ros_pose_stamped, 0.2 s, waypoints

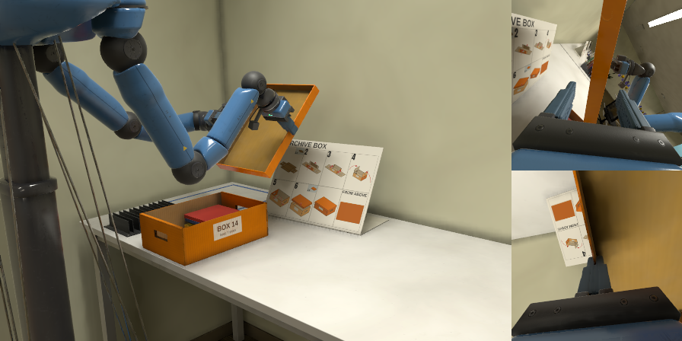R 632 -281 349, 71 -3 -71, 4 100 0, 2. L 650 3 345, -5 -100 0, -71 3 70, 70. Base. Camera -697 -1427 617, 69 69 -22, 70 -72 -5
right_pose: {position: {x: 0.6321, y: -0.2810, z: 0.3488}, orientation: {x: 0.019, y: 0.924, z: -0.008, w: 0.382}}
right_gripper: {position: 0.0021}
left_pose: {position: {x: 0.6505, y: 0.0030, z: 0.3447}, orientation: {x: 0.645, y: -0.289, z: 0.259, w: 0.659}}
left_gripper: {position: 0.0701}
base: {forward: 0.0000, left: 0.0000, turn_left: 0.000}

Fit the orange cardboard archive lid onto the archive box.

right_pose: {position: {x: 0.6321, y: -0.2810, z: 0.3288}, orientation: {x: 0.019, y: 0.925, z: -0.009, w: 0.379}}
right_gripper: {position: 0.0000}
left_pose: {position: {x: 0.6505, y: 0.0030, z: 0.3247}, orientation: {x: 0.645, y: -0.291, z: 0.262, w: 0.656}}
base: {forward: -0.0006, left: -0.0005, turn_left: 0.000}
